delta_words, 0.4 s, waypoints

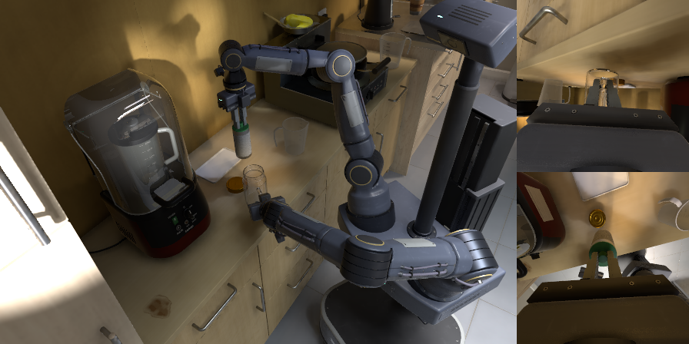R -110 667 1004, 0 100 0, 75 0 66, 16. L -62 915 886, -24 57 78, -95 0 -30, 12. Base. Camera 957, -5 66 75, 100 8 0

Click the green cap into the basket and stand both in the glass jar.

R right 29 near 59 ccw 6 close 16 L right 0 tipaway 0 close 12 B500500500
